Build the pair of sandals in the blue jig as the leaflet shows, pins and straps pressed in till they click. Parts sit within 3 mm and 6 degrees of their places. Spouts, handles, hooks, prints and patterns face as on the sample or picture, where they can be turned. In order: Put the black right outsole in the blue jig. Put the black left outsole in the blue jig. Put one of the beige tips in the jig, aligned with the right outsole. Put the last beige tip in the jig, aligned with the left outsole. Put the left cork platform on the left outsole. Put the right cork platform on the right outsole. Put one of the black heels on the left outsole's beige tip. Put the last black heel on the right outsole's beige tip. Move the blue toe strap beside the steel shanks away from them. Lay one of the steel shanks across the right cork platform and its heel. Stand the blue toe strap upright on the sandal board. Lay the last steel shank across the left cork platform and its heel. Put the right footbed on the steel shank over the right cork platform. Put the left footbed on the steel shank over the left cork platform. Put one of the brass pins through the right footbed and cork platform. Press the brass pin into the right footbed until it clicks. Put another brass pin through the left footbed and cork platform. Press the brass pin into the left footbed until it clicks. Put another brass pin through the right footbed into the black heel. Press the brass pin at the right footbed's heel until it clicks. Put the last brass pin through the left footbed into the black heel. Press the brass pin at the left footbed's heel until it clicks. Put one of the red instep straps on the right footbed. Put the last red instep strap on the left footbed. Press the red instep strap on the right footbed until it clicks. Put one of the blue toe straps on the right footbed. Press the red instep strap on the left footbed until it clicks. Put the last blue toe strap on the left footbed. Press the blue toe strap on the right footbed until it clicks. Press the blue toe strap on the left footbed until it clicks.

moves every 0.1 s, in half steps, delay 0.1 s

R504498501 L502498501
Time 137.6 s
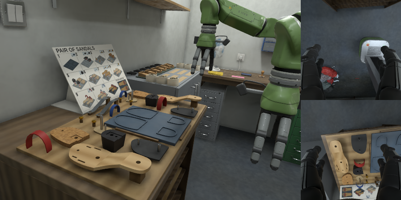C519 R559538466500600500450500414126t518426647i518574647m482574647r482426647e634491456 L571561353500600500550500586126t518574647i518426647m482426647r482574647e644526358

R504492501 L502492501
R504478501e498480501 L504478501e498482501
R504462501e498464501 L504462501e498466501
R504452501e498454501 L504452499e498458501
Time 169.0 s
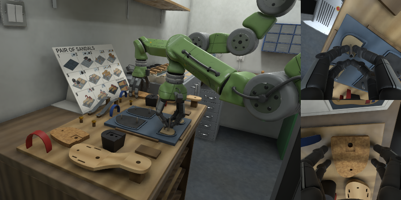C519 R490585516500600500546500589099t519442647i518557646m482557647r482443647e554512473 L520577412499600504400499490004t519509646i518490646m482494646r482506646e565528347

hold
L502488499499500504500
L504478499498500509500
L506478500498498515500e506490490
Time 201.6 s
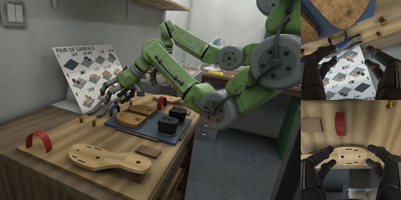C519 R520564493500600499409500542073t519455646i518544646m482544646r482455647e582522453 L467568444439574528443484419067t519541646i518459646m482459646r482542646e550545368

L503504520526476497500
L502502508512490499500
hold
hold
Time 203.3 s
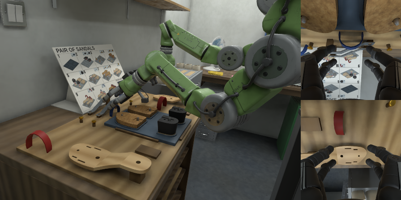C519 R520564493500600500409500542073t519455646i518544646m482544646r482455647e583522452 L467576448436571530457500410064t519540646i518460646m482459646r482541646e551547367

L501510498t500498500i500504500m500504500r500497500
Lt500493499i500511498m500511498r500489498
Lt500488497i500519496m500518496r500483496
Lt500483496i500524494m500522494r500477494
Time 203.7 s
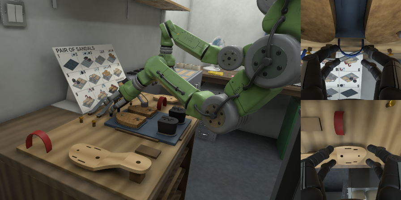C519 R520564493500600500409500542073t519455646i518544646m482544646r482455647e583522452 L467578448436571530457500410050t518533646i518467646m482470646r482530645e551547367

Lr500484496
Lt500480496i500527493m500512497r500488497
Lm500506499
Lt500483496i500523494m500500501r500500501
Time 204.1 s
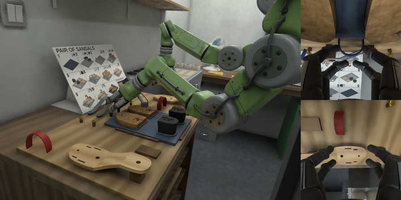C519 R520564493500600500409500542073t519455646i518544646m482544646r482455647e583522452 L467578448436571530457500410047t518531646i518468646m482490641r482510641e551547367

Lt500488497i500518496m500493503r500507503
L502502499t500491498i500514498m500489504r500511504
Lt500493499i500510499m500487504r500513504
L501494498t500494499i500508499m500489503r500511503
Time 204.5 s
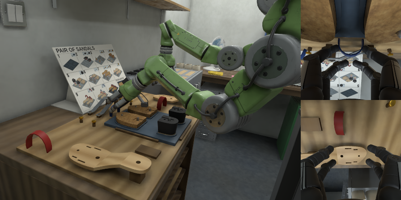C519 R520564493500600500409500542073t519455646i518544646m482544646r482455647e582522452 L467578448436571530457500410048t518532647i518467647m482484644r482516643e551547367

L502482493t500495499i500507499m500492502r500508502
L499460475t500493499i500510498m500498500r500502500
L498444449t500490498i500515497m500505499r500495499
L495442416t500485496i500522494m500512496r500488496
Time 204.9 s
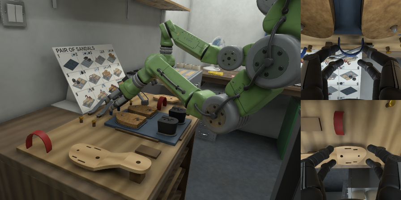C519 R520564493500600500409500542073t519455646i518544646m482544646r482455647e582522452 L467575446436571530457500410049t518532647i518467647m482476646r482524646e551547366

L493454388t500483495i500525493m500515495r500485495
L491480372t500486496i500521494m500508497r500492497
L490504370t500509503i500489504m500486504r500514504
L491522380500498500500
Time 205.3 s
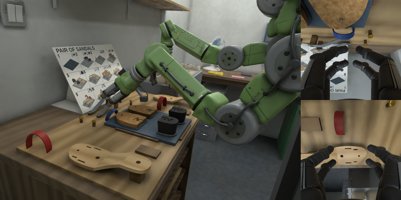C519 R520564493500600500409500542073t519455646i518544646m482544646r482455647e583522452 L465566422436571531457500410012t518516643i518489641m482489642r482511641e560549352

L496518426
L499508475i500493501
hold
hold
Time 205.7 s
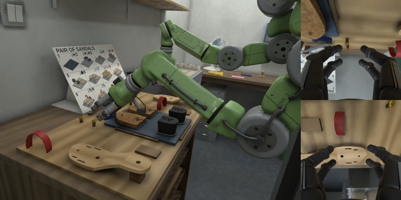C519 R520564493500600500409500542073t519455646i518544646m482544646r482455647e582522453 L464569409436571531457501410040t518528647i518473647m482472647r482528647e564549348

L502498499
Li500499500m500499500r500501500
L501498504t500506500i500494500m500493500r500507500
L502498514500498500500t500512500i500488500m500488500r500512500
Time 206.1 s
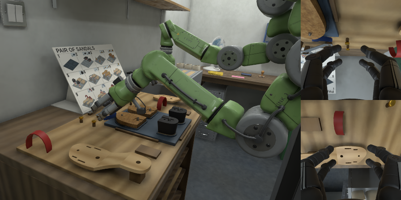C519 R520564493500600500409500542073t519455646i518544646m482544646r482455647e582522452 L464569409436571530458500409042t518529647i518471647m482472647r482528647e564549348

L504500543498496501500t500512500m500488500r500512500
L504500574496492501500i500492500
L502502597494488502500
L502508603494488502500
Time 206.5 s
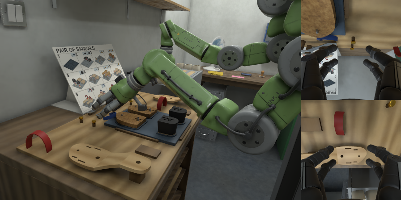C519 R520564493500600500409500542073t519455646i518544646m482544646r482455647e582522452 L464569418435571527461499408064t518541647i518461647m482460647r482540647e560549352

L505512584496490501500
L504512551
L504506522500498500500
hold
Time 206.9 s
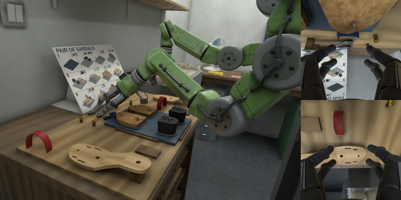C519 R520564493500600500409500542073t519455646i518544646m482544646r482455647e583522452 L464571435432571520468495406066t518541647i518459647m482459647r482541647e552547363

hold
hold
hold
L500500500
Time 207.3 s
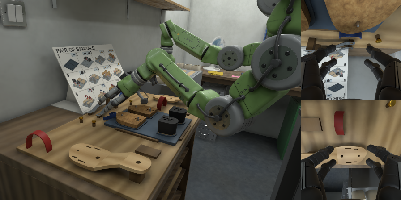C519 R520564493500600500409500542073t519455646i518544646m482544646r482455647e583522452 L465572436432571519468495405066t518541647i518459647m482459647r482541647e552547364

hold
L502506499498494501500
L504516501496490499500
L502530501496490501500
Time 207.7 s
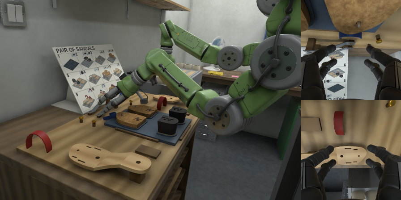C519 R520564493500600500409500542073t519455646i518544646m482544646r482455647e583522452 L464573436432571517470494405066t518541647i518459647m482459647r482541647e551547365

L502536499498494501500t500496500i500504500m500504500r500496500
L502528499t500490500i500510500m500509500r500490500
L501518498t500488500i500512500m500512500r500488500
Lt500496499i500505499m500506499r500495499
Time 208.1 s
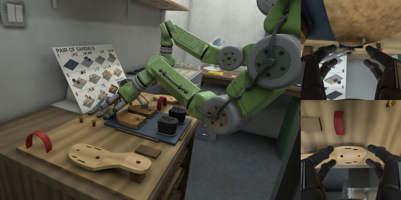C519 R520564493500600500409500542073t519455646i518544646m482544646r482455647e583522452 L465579436431572513474493404055t518535647i518464647m482464647r482536647e552547366

Lt500492498i500512498m500512498r500489498
Lt500487496i500520495m500517495r500483495
Lt500486497i500522495m500518496r500482496
Lt500484496i500524494m500515496r500485496
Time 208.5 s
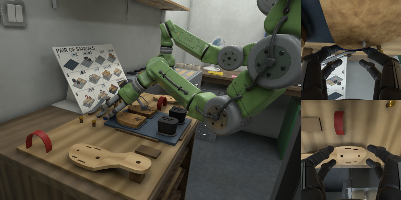C519 R520564493500600500409500542073t519455646i518544646m482544646r482455647e583522452 L465580436431572514474493404049t518532646i518468646m482479644r482521644e552548365

Lt500483496
Lt500484497i500522495m500503500r500497500
Lt500487498i500519496m500497502r500503502
Lt500490498i500515497m500492503r500508503
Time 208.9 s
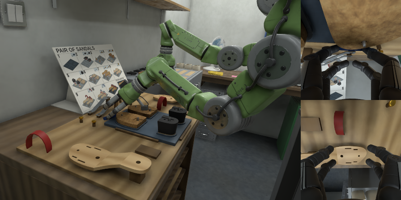C519 R520564493500600500409500542073t519455646i518544646m482544646r482455647e583522452 L465580436432572514474493404048t518532646i518468646m482489641r482511641e552548365

Lt500493499i500512498m500490503r500510503
L501498498t500495500i500509499m500489503r500511503
L501490498i500507499m500491502r500509502
L499480498t500494499i500509499m500496501r500504501
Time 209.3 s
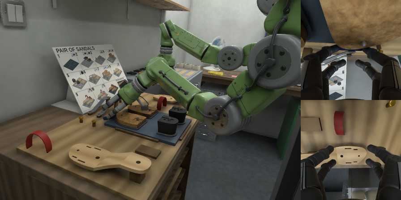C519 R520564493500600500409500542073t519455646i518544646m482544646r482455647e582522452 L465580436432572514474493404049t518532647i518467647m482478645r482522645e552547365

L500468500t500492498i500512498m500501499r500498499
L502466499t500489497i500516496m500506498r500493498
L502476499t500487497i500520495m500510497r500490497
hold
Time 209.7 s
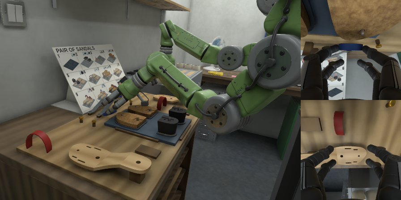C519 R520564493500600500409500542073t519455646i518544646m482544646r482455647e583522452 L465574436432572514474493404048t518531647i518467647m482479645r482521645e551547366

Lt500489497i500517496m500503499r500497499
Lt500492498i500513497m500496501r500504501
Lt500494499i500510498m500492502r500508502
L501498498t500495499i500509498m500492502r500509502
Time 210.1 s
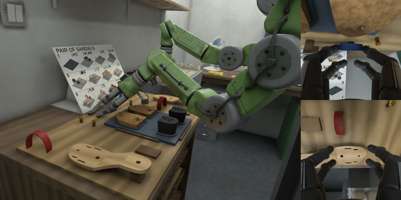C519 R520564493500600500409500542073t519455646i518544646m482544646r482455647e583522452 L465574436432572514474493404048t518532647i518467647m482482644r482517643e551547366

L501494496498500501500
L498484494494504500500t500492498i500512497m500501500r500499500
L494478487484512496500t500488497i500518496m500507498r500492498
L487482475464524489500t500486497i500520495m500510497r500489497
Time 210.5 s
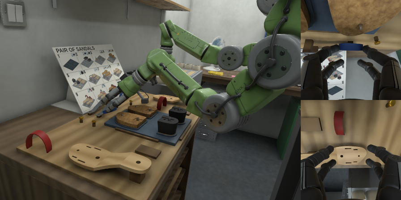C519 R520564493500600500409500542073t519455646i518544646m482544646r482455647e583522452 L464572436432572513472490405048t518532647i518468647m482477645r482523645e550546367

L477488461445540482500t500485497i500521495m500509498r500490498
L469494450433554475500t500487497i500519495m500504499r500496499
L466496445427562471500t500490498i500516497m500497501r500503501
L466496445428568466500t500492499i500512498m500493503r500508503
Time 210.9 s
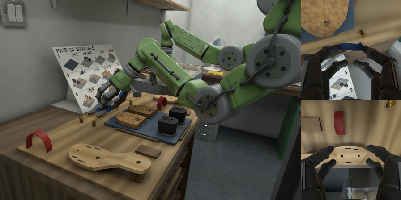C519 R520564493500600500409500542073t519455646i518544646m482544646r482455647e583522452 L459570427446584500441462429047t518531647i518468647m482486643r482513643e541539373

L465496443433572461500t500494499i500510499m500491503r500509503
L465496443438574455500t500495499i499509499m500492502r500508502
L465498443441576452500i499508499m500494501r500506501
L466504445449574450500t501496499i499507498
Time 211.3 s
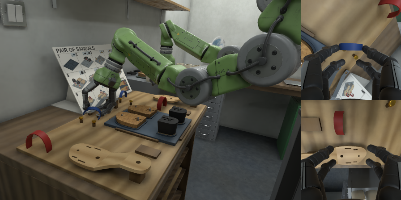C519 R520564493500600500409500542073t519455646i518544646m482544646r482455647e583522452 L452570415468593480407465489049t518532647i518467647m482477646r482522645e528528378

L469514450457568452500t501495499i499509498r500502500
L478528458468554459500t500491498i499514497m500505499r500495499
L488538470479536471500t500487497i499519495m500511497r500489497
L496526485490518486500t500485496i500521494m500513496r500487496
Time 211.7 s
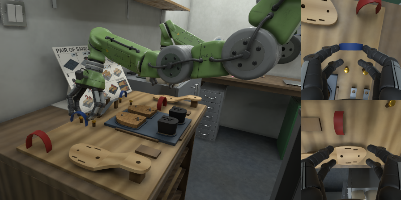C519 R520564493500600500409500542073t519455646i518544646m482544646r482455647e583522452 L447575405486592464407501537048t519532647i518468647m482477646r482523645e518519382

L500510494497508497500t500486497i500520495m500508498r500492498
Lt500491498i500513497m500497501r500503501
L502500499t500492498i500511498m500492502r500508502
Lt500507502i500491503m500485504r500515504
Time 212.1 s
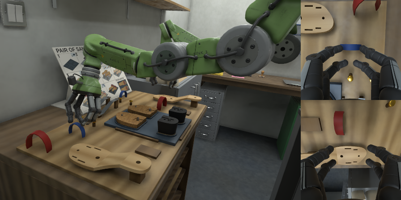C519 R520564493500600500409500542073t519455646i518544646m482544646r482455647e583522452 L446577403488592462409505542026t519522645i518480644m482486643r482514643e517519382

Lt500507502i500490503
Lm500492502r500508502
hold
L503498497
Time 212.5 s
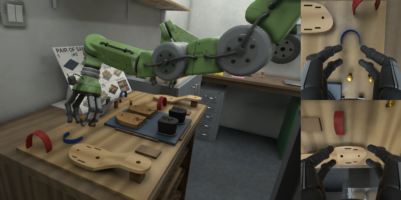C519 R520564493500600500409500542073t519455646i518544646m482544646r482455647e583522452 L446577404488592463409505542041t519529647i518472647m482472647r482528647e517519382

hold
hold
hold
L501498498502500499500t500505500i500495500m500495500r500505500
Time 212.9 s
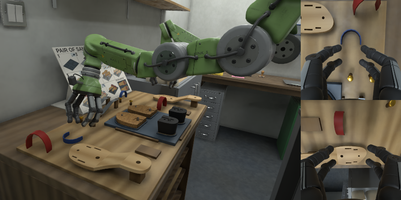C519 R520564493500600500409500542073t519455646i518544646m482544646r482455647e583522452 L446577404488592463409505542041t519529647i518472647m482471647r482528647e517519382

L500498494506500498500t500510500i500489500m500490500r500511500
L498498486517498495500t500513500i500487500m500487500r500513500
L495498481527498492500
L492500473534498488500i500494500
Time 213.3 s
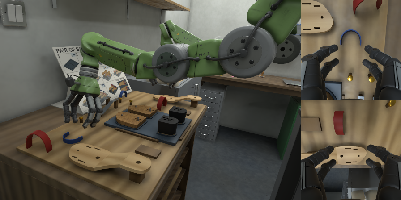C519 R520564493500600500409500542073t519455646i518544646m482544646r482455647e583522452 L446577402490595470409504542062t519539647i518462647m482462647r482539647e517520380

L492500471536498488500
L492502473535498490500
L495506476531500491500
L498504484521500494500
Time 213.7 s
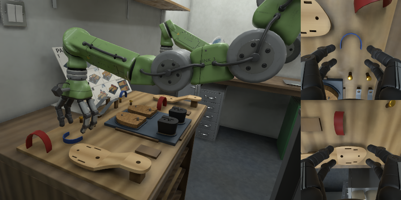C519 R520564493500600500409500542073t519455646i518544646m482544646r482455647e583522452 L444578397498600497409500541069t519542647i518458647m482458647r482542647e516523369

L500502492
L501500498502500499500
hold
hold
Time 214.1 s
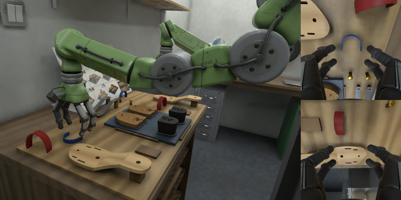C519 R520564493500600500409500542073t519455646i518544646m482544646r482455647e583522452 L444579396500600502409499541069t519542647i518458647m482458647r482542647e516524367

L502498499
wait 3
L502498501
hold
hold
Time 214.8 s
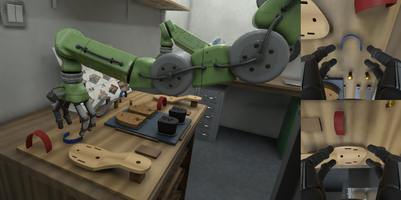C519 R520564493500600500409500542073t519455646i518544646m482544646r482455647e583522452 L444579397500600501409499541069t519542647i518458647m482458647r482542647e516524367

hold
L502504499499502498500
L502512499498504499500
L502522499498504501500
L504528499500504500500t500497500i500503500m500503500r500497500
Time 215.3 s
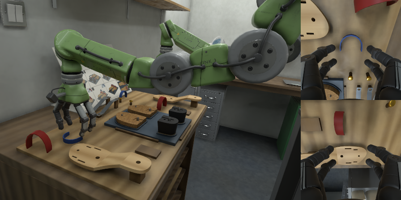C519 R520564493500600500409500542073t519455646i518544646m482544646r482455647e583522452 L444580397500600500410500543069t519542647i518458647m482458647r482542647e515524368

L502524499t500492500i500508500m500508500r500492500
L502514499t500488500i500512500m500512500r500488500
L502506499t500497499i500505499m500505499r500495499
Lt500492499i500513498m500512498r500488498
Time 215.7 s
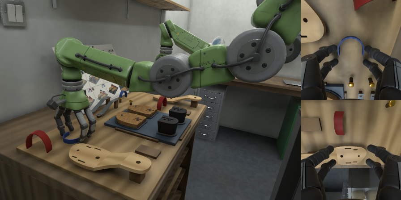C519 R520564493500600500409500542073t519455646i518544646m482544646r482455647e583522452 L444585397501600500410501544056t519536647i518464647m482464647r482536647e515525368

Lt500486497i500521495m500518495r500482495
Lt500482496i500524494m500522494r500478494
Lm500515496r500485496
Lt500479495i500527493m500511497r500489497
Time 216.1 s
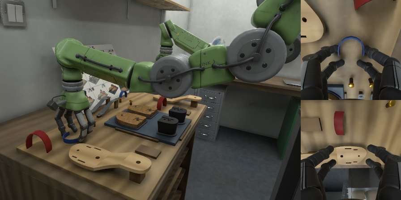C519 R520564493500600500409500542073t519455646i518544646m482544646r482455647e583522452 L444585397501600501410500544051t519534646i518466646m482485642r482515642e516525368

Lt500481496i500526494m500504500r500496500
Lt500484497i500521496m500498502r500502502
Lt500489498i500517497m500492503r500508503
Lt500491499i500514498m500489504r500511504
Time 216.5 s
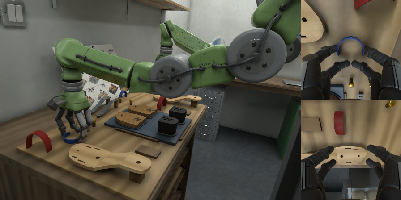C519 R520564493500600500409500542073t519455646i518544646m482544646r482455647e583522452 L444585397501600500410500544051t519533647i518466647m482489642r482511642e515525368

L502498499500498500500t500493499i500510499m500488503r500512503
L504486499500494500500t500494499i500509499m500490502r500510502
L508476500500486500500t500495499i500508499m500493501r500507501
L516472504500464500500t500493499i500511498m500498500r500502500
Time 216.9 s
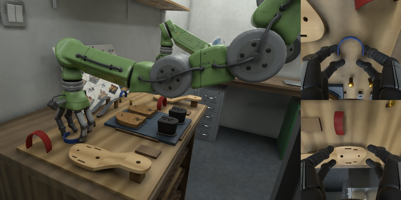C519 R520564493500600500409500542073t519455646i518544646m482544646r482455647e583522452 L444584397501600500409500541053t519533647i518465647m482476645r482523645e516525367

L524476506500442500500t500489498i500517497m500506499r500494499
L531484508500422500500t500483496i500525494m500515496r500485496
L538494508500410500500t500480495i500529492m500517494r500483494
L538500508500406500500t500482495i500526493m500511496r500489496
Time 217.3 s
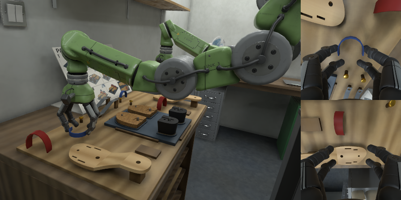C519 R520564493500600500409500542073t519455646i518544646m482544646r482455647e583522452 L449580398500600501400500496051t519533647i518466647m482483644r482516643e521528367

L538500510500406500500t500486497i500520496m500498501r500502501
L536500509499406498500t500490498i500516497m500490504r500510504
L534500509499408498500t500492498i500513497m500488504r500512504
L531500508502420499500t500493499i500511498m500489503r500511503
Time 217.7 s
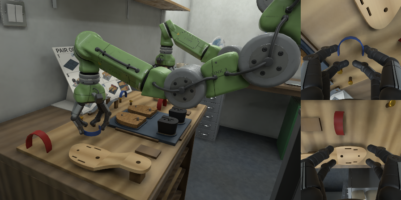C519 R520564493500600500409500542073t519455646i518544646m482544646r482455647e583522452 L457580400500600500425500434051t519533647i518466647m482484643r482516643e526533367

L526498505500438500500t500494499i500509499m500492502r500508502
L515498502500462500500t500493499i500510499m500496501r500504501
L507498502500482500500t500489498i500515497m500503499r500497499
Lt500485497i500522495m500511497r500489497
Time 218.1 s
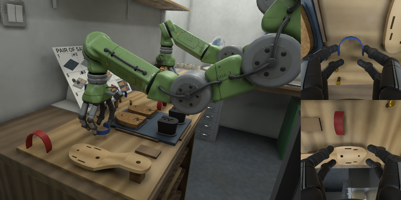C519 R520564493500600500409500542073t519455646i518544646m482544646r482455647e583522452 L461580402499600500455500411052t519534647i518465647m482476646r482524646e528535367

Lt500482496i500526493m500515495r500485495
Lt500484496i500524494m500510497r500490497
Lt500488497i500519496m500499500r500501500
Lt500492498i500513497m500490503r500510503
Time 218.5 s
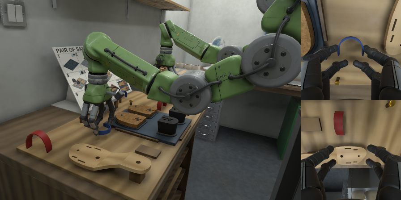C519 R520564493500600500409500542073t519455646i518544646m482544646r482455647e583522452 L461580402499600500457500410051t519533647i518466647m482489642r482511642e528535367

L501504498502500499500t500493499i500511498m500488504r500512504
L501510498t500494499i500509499m500490503r500510503
L501518496m500493501r500507501
L501520496502500499500t500492499i500512498m500499500r500501500
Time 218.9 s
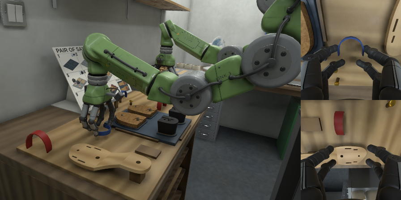C519 R520564493500600500409500542073t519455646i518544646m482544646r482455647e583522452 L461581402500600501457501410052t519534647i518465647m482477646r482523645e529536366

L501518498t500488498i500517496m500506498r500494498
L501510498t500483496i500525494m500514496r500486496
L501506498501500502500t500481495i500527492m500515495r500485495
Lt500484496i500523494m500508498r500492498
